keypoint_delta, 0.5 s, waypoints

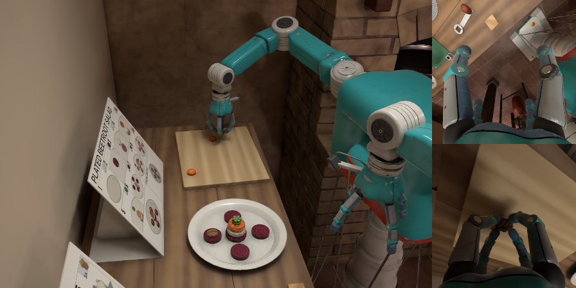R 20 775 1302, 1 100 0, -14 0 -99, 25, tips 0 -18 123, 20 0 123, 0 20 123, -20 0 123. L 298 557 595, 0 100 0, -24 0 97, 126, tips 0 73 123, 73 0 123, 0 -73 123, -73 0 123. Base. Camera 835, 0 54 84, 100 0 0

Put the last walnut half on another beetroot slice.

R542496312486500483514499514t500503499i495500498m500495498r504500498 L500500500 B500500500
